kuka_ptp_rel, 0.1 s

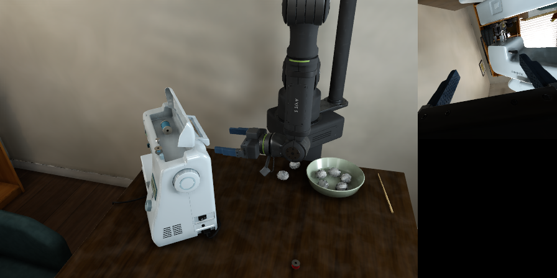R joints -49 51 125 -79 86 -3, 355 56 155, 62 -78 -9, 78 62 0, 110. Camera 758 861 726, -33 -78 -53, -90 44 -8

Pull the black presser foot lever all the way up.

END
